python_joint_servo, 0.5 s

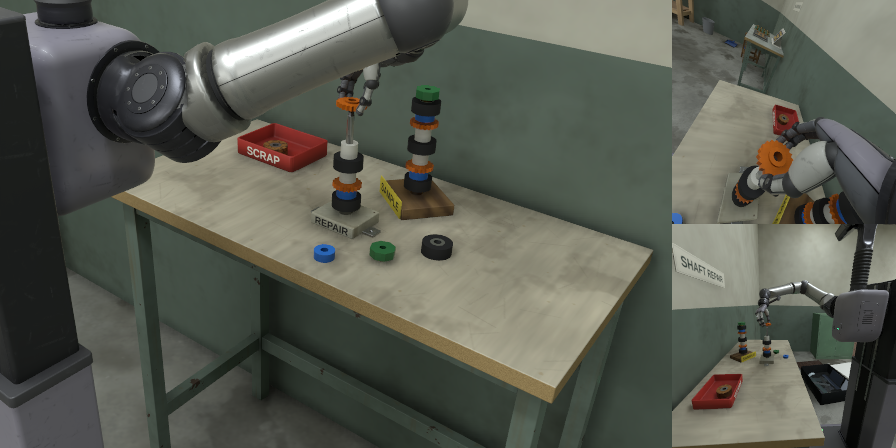R joints 140 52 35 99 -22 -56 -42, 456 -131 1019, -30 17 -94, 49 87 0, 42, tips 12 11 104, 20 66 105, 5 66 105, -8 36 47. Torso joints 742. Base. Camera -429 -761 1396, 70 52 -48, 61 -79 4
arm.servo_j([2.436, 0.903, 0.618, 1.726, -0.392, -0.985, -0.725])
arm.gripper.move(0.042)
arm.move_thumb(0.012, 0.011, 0.104)
arm.move_index(0.020, 0.066, 0.105)
arm.move_middle(0.005, 0.066, 0.105)
arm.move_ring(-0.008, 0.036, 0.047)
torso.move(0.742)
base.move(0.000, 0.000, 0.000)

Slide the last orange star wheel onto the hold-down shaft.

arm.servo_j([2.311, 0.910, 0.597, 1.753, -0.411, -0.863, -0.810])
arm.gripper.move(0.027)
arm.move_thumb(0.013, 0.024, 0.103)
arm.move_index(0.019, 0.059, 0.105)
arm.move_middle(0.005, 0.060, 0.104)
arm.move_ring(-0.008, 0.035, 0.048)
